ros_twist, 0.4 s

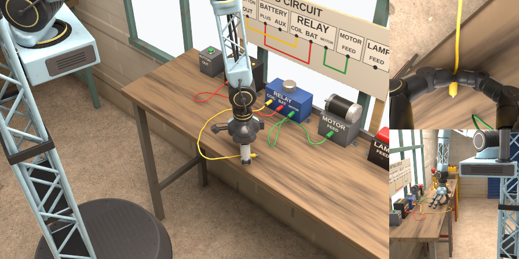R 511 -361 4, 3 -1 -100, 49 87 1, 1, tips 0 -13 158, 30 123 158, 0 11 160, -30 124 158. Base. Camera -112 -1284 1114, 33 68 -66, 87 -49 -7

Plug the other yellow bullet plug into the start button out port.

twist: {linear: {x: 0.000, y: 0.000, z: 0.028}, angular: {x: 0.00, y: 0.00, z: 0.00}}
gripper: {position: 0.000}
thumb: {thumb_x: 0.000, thumb_y: 0.014, thumb_z: -0.009}
index: {index_x: 0.000, index_y: -0.021, index_z: 0.017}
middle: {middle_x: 0.000, middle_y: -0.019, middle_z: -0.011}
ring: {ring_x: 0.000, ring_y: -0.024, ring_z: 0.018}
cmd_vel: {linear: {x: 0.000, y: 0.000}, angular: {z: 0.000}}
